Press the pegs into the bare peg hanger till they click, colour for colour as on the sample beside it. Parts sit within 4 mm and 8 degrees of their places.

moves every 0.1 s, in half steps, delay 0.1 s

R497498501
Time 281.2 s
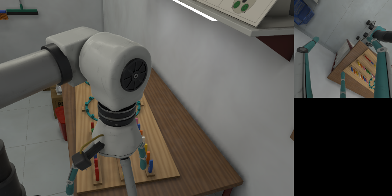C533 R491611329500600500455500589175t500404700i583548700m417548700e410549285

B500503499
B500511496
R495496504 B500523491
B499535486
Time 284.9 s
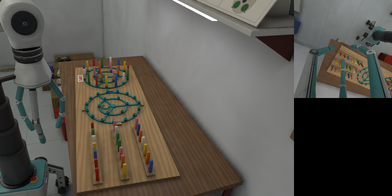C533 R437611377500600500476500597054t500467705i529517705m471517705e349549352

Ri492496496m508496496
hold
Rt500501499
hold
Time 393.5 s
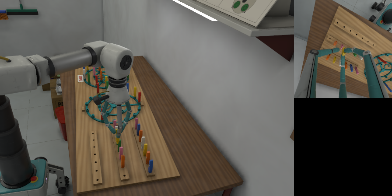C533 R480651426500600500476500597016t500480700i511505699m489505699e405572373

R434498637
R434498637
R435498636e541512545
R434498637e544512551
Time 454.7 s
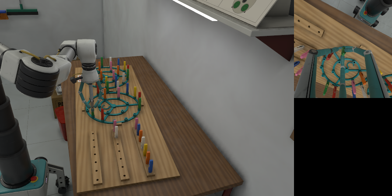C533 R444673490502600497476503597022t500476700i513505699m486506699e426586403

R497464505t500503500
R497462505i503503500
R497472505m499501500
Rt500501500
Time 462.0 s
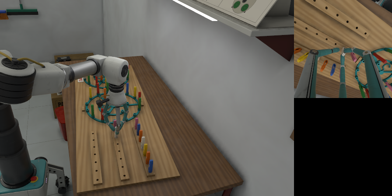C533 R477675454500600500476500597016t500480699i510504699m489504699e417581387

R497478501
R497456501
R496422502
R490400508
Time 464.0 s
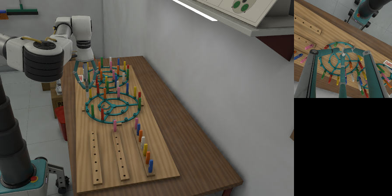C533 R437651499500600499475501597016t500480699i510504699m489505699e431576408

R489502510
hold
hold
hold
hold
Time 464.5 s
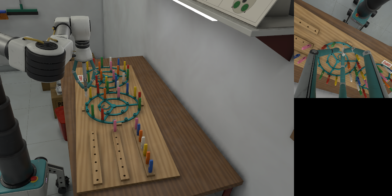C533 R435652501499600500475500597016t500480699i510504699m489505699e431577410

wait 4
R497528505497502498500
R495558509495504497500
R495582509
R496586507497502498500
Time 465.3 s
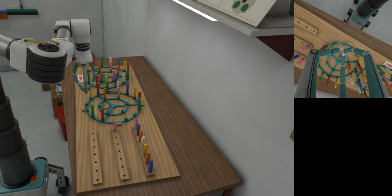C533 R435657501500600499476501597016t500480699i510504699m489505699e431579411

R496572502
R497554501
R497538501
R497528501
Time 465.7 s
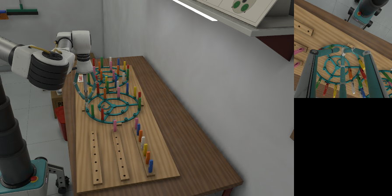C533 R435668502500600497477503597016t500480699i510504699m489505699e431586413

R497522501
R497516501
R497510501
hold
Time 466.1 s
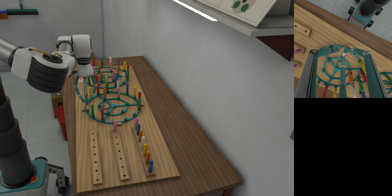C533 R435672501501600497477503597016t500480699i510504699m489505699e430588413

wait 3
Ri497500499m503500499
Ri500500501m500500501
Rt500499500i501501500m499500500
Rt500498500i501501500m499501500
Rt500497500i502501499m498501499
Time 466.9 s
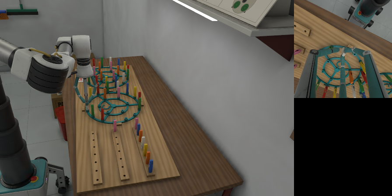C533 R435673501501600498477503597018t500480699i511505700m488505699e430589413

R498494503t500499500
R498484503t500501500i502502500m498502500
R498472503t500503500i505504500m496503500
R497464505i504504501m496503501
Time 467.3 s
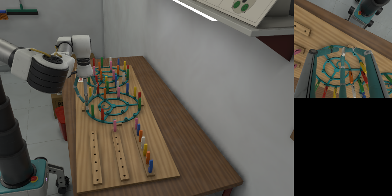C533 R435672502501600498477503597022t500478699i513506699m486506699e430588413

R496462507m497503501
R496472507
hold
hold
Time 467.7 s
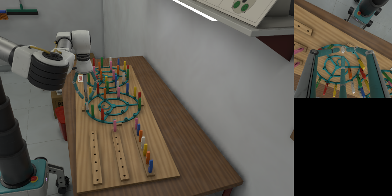C533 R435667502501600498477502597027t500480699i517510700m483510700e431586413

R497496501
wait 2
Rt500503501i494497500m506497500
hold
Rt500504501i494497500m506497500
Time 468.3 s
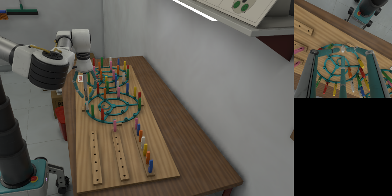C533 R435666502501600498477503597025t500481699i516509700m484510700e431586413

Rt500506500i494496499m506496499
Rt500506500i493496499m507496499
Rt500507499i493496498m507496498
Rt500507499i495497499m505497499
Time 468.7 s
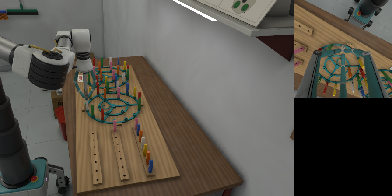C533 R435666502501600498477503597007t500488700i508504699m492505699e431586413

Rt500506498
Rt500504499
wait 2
R496502502
R496510502
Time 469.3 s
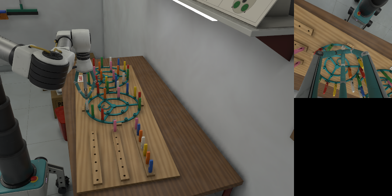C533 R435666502501600498477503597000t500494699i505503699m495503699e431586413

R496520502
R497528501e497508501
R497532501
R498538499i499500500m501500500
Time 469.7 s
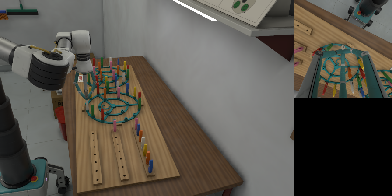C533 R435668503501600498477502597000t500493699i505502698m495502698e431586414

R499538497m502500500
Rt500505499i498501501
Rt500508498
hold
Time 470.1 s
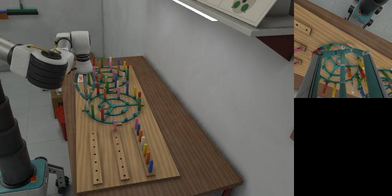C533 R435668503502600498477502597000t500493699i506501696m495501696e431586414

hold
R498506496t500503499i499500501m501500501
R499480495t500499500i500499500m500499500
R515464483t500498500i501500500m499500500
R534456466t500497500i502500500m498500500
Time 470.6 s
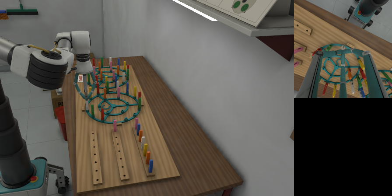C533 R435668502501600498477502597000t500494699i506502697m495503697e431586413

R555462446t500490500i509506501m492505501
R572478429t500488500i511508502m489507502
R585490418i508507502m491506502
R590494414
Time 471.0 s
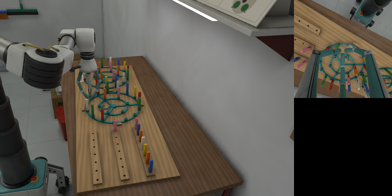C533 R442663495501600498477502597018t500483699i514507698m488506698e429582407

R590496414500500500500i501501501m498502501
R590498414502498501500e473480447
R592500415e476478454
R591502416e478486462
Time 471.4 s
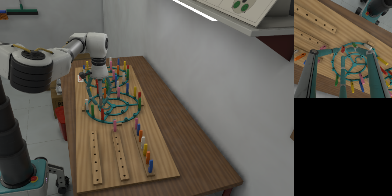C533 R457663481500600498477502597027t500480699i518510699m483510699e425579398

R578508425e482494471
R564512438501500498500
R544518456
R528522472
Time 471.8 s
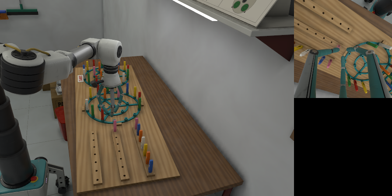C533 R470664468500600499476501597028t500480699i518510699m483510699e422577393

R514520485
R506516494
hold
R499504502
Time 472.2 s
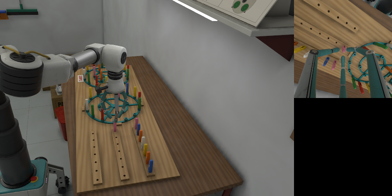C533 R474667465500600499476501597028t500480699i518510699m483510699e421578392

hold
hold
hold
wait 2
R496512500
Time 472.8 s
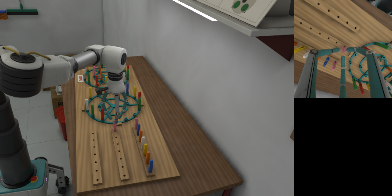C533 R475668465500600499476501597028t500480699i518510699m483510699e421579392

R496528500502498501500
R496536500
R496532502
R496520502
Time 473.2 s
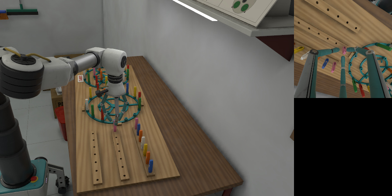C533 R474672464500600500475500597028t500480699i518510699m483510699e421580392

hold
R497502501
hold
hold
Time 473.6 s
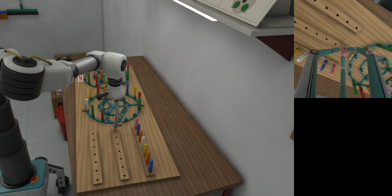C533 R474674465500600500475500597028t500480699i518510699m483510699e421582393

hold
Ri496498501m504498501
Ri493496499m507496499
Ri493496498m508495498
Ri492495497m508495497
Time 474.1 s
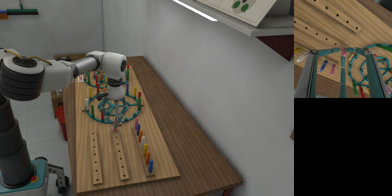C533 R474675465500600500475500597023t500480699i514508700m486508700e421582393

Ri493496498m507496498
Rm508497498
Ri494499499
Ri494500499m507499498
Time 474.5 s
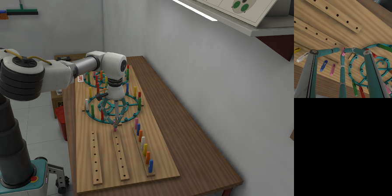C533 R474675465500600500475500597016t500480699i511504698m490504698e421582393

hold
hold
R499478502i493499498
R498454503
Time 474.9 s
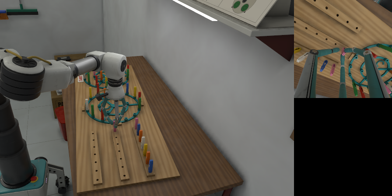C533 R474675464500600500475500597016t500480699i512505699m490504698e421582393

R497422505499502497500
R492398509e500456488
R479390532
R466394559500500500500
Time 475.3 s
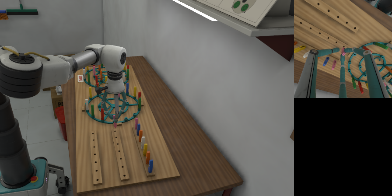C533 R474665465500600500476500597016t500480699i511505699m490504698e421578391

R448424588
R436454609
R430478619
R429490625e540504574
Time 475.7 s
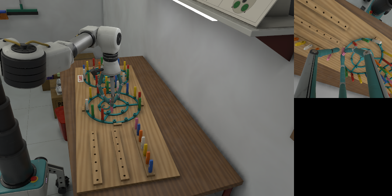C533 R468652476501600500476500597016t500480699i511505699m490504698e424573396

R426496626e540502582
R427498624e537508584
R434498612e531508578
R445498593
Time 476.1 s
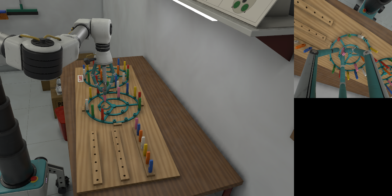C533 R457651496501600500476500597016t500480699i511505699m490504698e431574409

R459500571502498501500
R468500551
R478502534
R485502521
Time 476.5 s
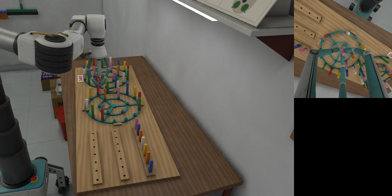C533 R450651509500600500475500597016t500480699i511505699m490504698e435575419

hold
R494500506
hold
hold
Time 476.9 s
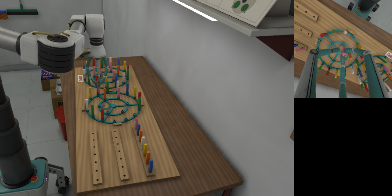C533 R448652512500600500475500597016t500480699i511505699m490504698e435576421

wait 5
R499528506494494503500
R500558512489486507500
R500582512
R499586509
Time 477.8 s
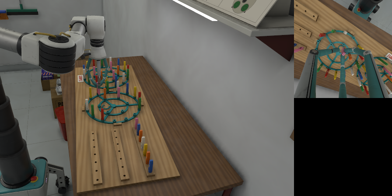C533 R448655512498600498472501596016t500480699i511505699m490504698e436577424

R496572502497496501500
R496554500
R497538501
R497530501500500500500
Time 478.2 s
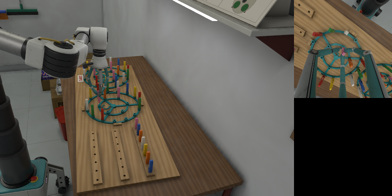C533 R448668513496600495469503595016t500480699i511505699m490504698e435584427

R497522501
R497514501
R499508502
hold
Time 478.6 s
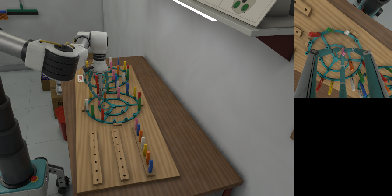C533 R448672513496600495468503595016t500480699i511505699m490504698e435586427

hold
hold
hold
Ri497499499m503500499
Ri500500501m500500501
